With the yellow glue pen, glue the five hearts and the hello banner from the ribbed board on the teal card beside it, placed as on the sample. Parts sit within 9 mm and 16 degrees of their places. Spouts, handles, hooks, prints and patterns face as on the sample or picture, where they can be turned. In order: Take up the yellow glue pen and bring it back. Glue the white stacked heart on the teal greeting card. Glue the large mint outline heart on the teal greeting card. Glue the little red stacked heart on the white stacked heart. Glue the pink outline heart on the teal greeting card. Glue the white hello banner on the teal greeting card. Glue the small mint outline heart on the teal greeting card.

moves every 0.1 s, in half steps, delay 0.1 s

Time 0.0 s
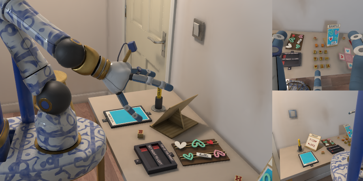C526 R516601447586549515500529404142t500418647i571541647m429541647e400549484

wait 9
R502500501
R509500508494494504500t500506500i495497500m505497500
R521498518485488509500t500512500i490494500m510494500
R540498535474478515500t500511500i490494500m510494500
R553502554465466520500t500509499i491495499m509495499
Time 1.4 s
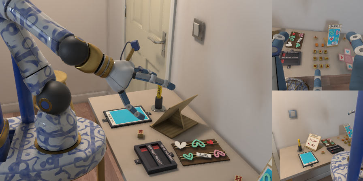C526 R519601449583553516504523403135t500425647i565538647m435538647e402548484

R562504568460456522500t500506500i491495500m509495500
R564506578460452522500t500505500i490495500m510495500
R563508586461450520500t500506500i490494500m510494500
R558512593464448517500t500507500i490494500m510494500
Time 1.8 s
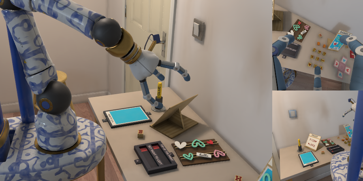C526 R531603463567571521532498405110t500435647i553531647m447531647e415543481

R552516597470448513500t500508500i490494500m510494500
R545520598474448509500t500508500i490494499m510494499
R540522600478452506500t500508500i490494495m510494495
R532524601479454504500t500508500i490494490m510494490
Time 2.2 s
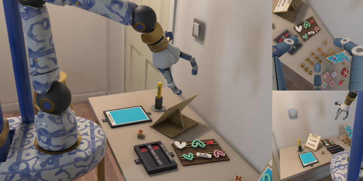C526 R542607484549583524567482428085t500444647i541524647m459524647e432540478

R528526601480458500500t500508500i489494487m511494487
R523528602483460499500t500511495i495497493m505497493
R516530603486462498500t500512491i497498495m503498495
R512530603486464496500t500512488i498499498m502499498
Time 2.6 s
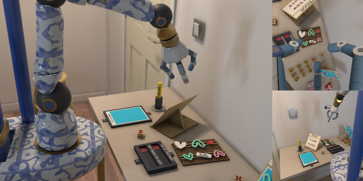C526 R548613507539588525586474457057t500455646i528516634m472516634e445540478

R507532604486466496500t500511492i497498498m503498498
R506534603486468496500t500512498i488493494m512493494
R504534602486468496500t500498501i499500500m501500500
R499536604486468498500t500498497
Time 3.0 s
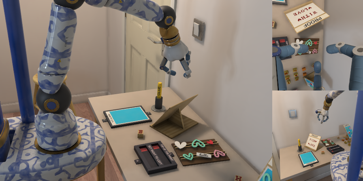C526 R550620530535591525594469484040t500471635i524514631m476514631e457542482

R495538602485470500500t500499497i502501501m498501501
R492540603484470502500t500501498i503501501m497501501
R488538599484470506500
R485538596484470506500i502501501m498501501
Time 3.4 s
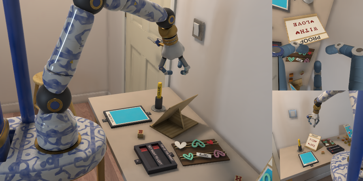C526 R549629552529594521594469511041t500470633i524514632m476514632e470547491

R481540590485472509500
R477540588484474511500
R474540585484474513500
R471542583485476515500
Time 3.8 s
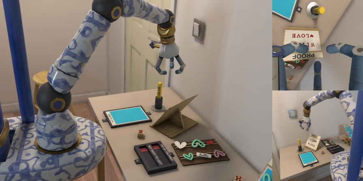C526 R544638573518597513591478534044t500470633i526515633m474515633e482557504

R468540580485478515500
R466538574487478516500
R472530555489484515500
R481520533493490510500
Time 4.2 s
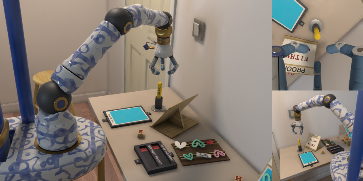C526 R537647590505600503585494552044t500470633i526515633m474515633e489573521

R490508513
R497502503
hold
hold
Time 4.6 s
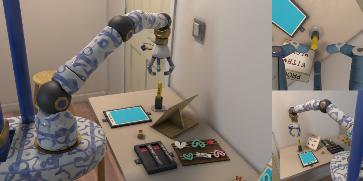C526 R534649594500600500583500556044t500470633i526515633m474515633e490579526

hold
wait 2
R502510494498500499500
R503524488
R505546485
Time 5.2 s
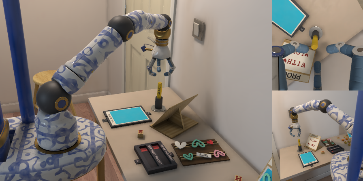C526 R534651593500600500583500555044t500470633i526515633m474515633e490579526

R505562483
R503568488
R500562496
R500548500e514520502
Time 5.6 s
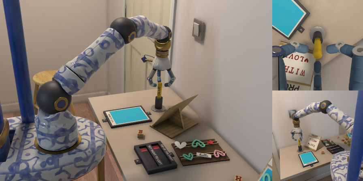C526 R535664591500600500583500555044t500470633i526515633m474515633e492580525

R501534498
R500516500
R498504499
hold
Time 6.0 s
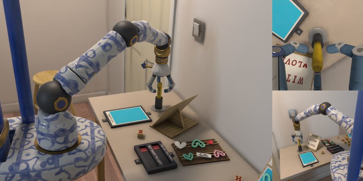C526 R535671591500600500583500555044t500470633i526515633m474515633e494583525

Rt500504500i497499500m502499500
R500500500t500507500i496498500m504498500
Ri496498500m504498500
Rt500504500i496497500m504498500
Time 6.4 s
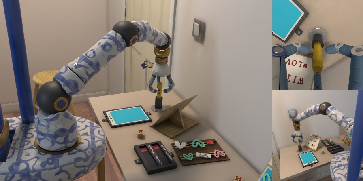C526 R535671591500600500583500555037t500475633i523513633m477513633e494583525

Rt500503500i496497500m504498500
Rt500503500i496497500m504498500
Rt500503500i496498500m504497500
Rt500503500i495498500m504497500
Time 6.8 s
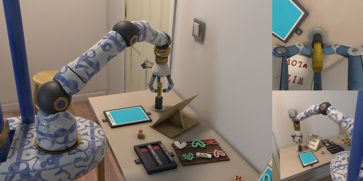C526 R535671591500600500583500555027t500479633i519510633m481511633e494583525

Rt500504500i495498500m504497500
Rt500504500i496498500m505498500
Rt500504500i496497500m505498500
Rt500500499i499499499m501500499
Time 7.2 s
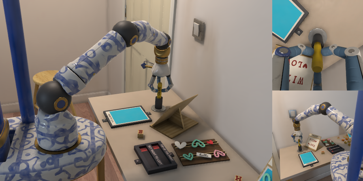C526 R535671591500600500583500555018t500483633i514508633m485508633e494583525

Rt500503497i495497496m505497496
Rt500506494i490495492m509494492
Rt500509494i487493491m512493491
Ri488494492
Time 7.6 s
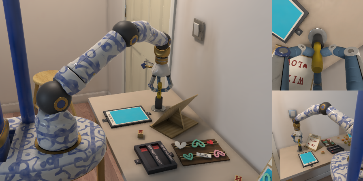C526 R535671591500600500583500555015t500484631i513507631m487507631e494583525

Rm511494493
hold
hold
R500482500t500507496
R500464500
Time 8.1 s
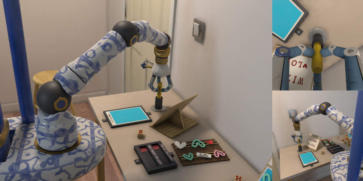C526 R535670591500600500583500555015t500484632i513507632m486507631e494583525

R501444498
R499432497
R488428493503500497500
R476432485510500491500
